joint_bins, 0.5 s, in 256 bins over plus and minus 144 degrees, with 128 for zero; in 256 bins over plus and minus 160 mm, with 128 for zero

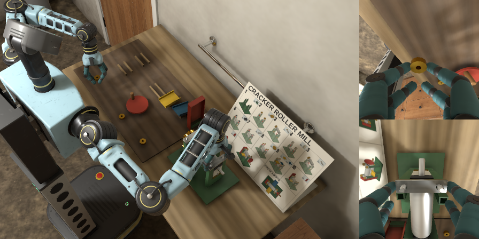R joints 130 102 -115 109 -96 105 17, 351 -503 992, 0 -5 -100, -99 15 -1, 79, tips 19 -44 133, 19 51 131, -19 55 132, -19 -54 131. L joints 97 66 -103 132 -74 74 26, 311 150 932, -21 -27 -94, 79 -61 0, 22, tips 19 18 131, 19 -20 131, -19 -11 129, -19 12 129. Torso joints 675. Base. Camera -172 -849 2119, 40 40 -82, 70 -71 -1

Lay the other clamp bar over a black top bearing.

128 128 128 128 128 128 128 199 128 122 128 128 135 128 128 132 128 128 123 128 128 128 128 128 128 128 128 16 128 128 128 128 128 128 128 128 128 128 128 128 128 128 128 128
